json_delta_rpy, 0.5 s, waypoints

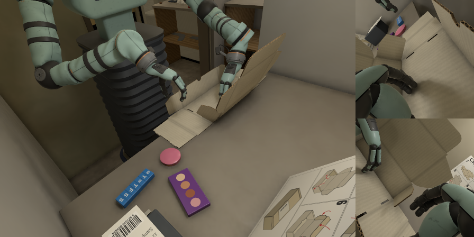R 455 -88 935, 16 6 -99, 94 30 17, 46, tips 13 10 104, 18 69 106, 4 68 105. L 502 106 854, 1 -1 -100, -38 93 -1, 63, tips 13 -1 104, 18 -78 105, 4 -77 105. Base. Camera 895 -400 1286, -63 44 -63, 65 75 -12

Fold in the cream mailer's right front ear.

{"right": {"position": {"x": -36.1, "y": 4.6, "z": -39.5}, "rotation": {"roll": -0.6, "pitch": 1.7, "yaw": 0.6}, "grip": 0.58, "thumb": {"thumb_x": -0.3, "thumb_y": -0.6, "thumb_z": 0.5}, "index": {"index_x": 0.0, "index_y": -0.3, "index_z": 0.0}, "middle": {"middle_x": 0.0, "middle_y": 0.4, "middle_z": 0.6}}, "left": {"position": {"x": -2.0, "y": 0.8, "z": -11.2}, "rotation": {"roll": 0.3, "pitch": 0.6, "yaw": 0.0}, "grip": 0.85, "thumb": {"thumb_x": 2.0, "thumb_y": 1.0, "thumb_z": 0.0}, "index": {"index_x": 0.0, "index_y": 0.7, "index_z": -0.1}, "middle": {"middle_x": -0.3, "middle_y": -10.0, "middle_z": 1.0}}, "base": {"forward": 0.1, "left": -0.1, "turn_left": 0.0}}
